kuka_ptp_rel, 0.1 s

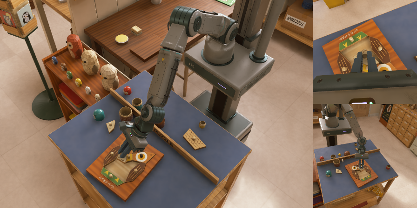R joints -5 50 13 86 -74 26 -90, 759 98 88, 58 -16 -79, -28 -96 -1, 11. Torso joints 523. Camera 1076 624 1144, -43 -45 -78, -73 68 1

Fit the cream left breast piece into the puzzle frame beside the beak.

PTP_REL {A1 -0.26, A2 0.63, A3 -0.90, A4 0.10, A5 -0.92, A6 -0.77, A7 1.71}
GRIP(0.0)
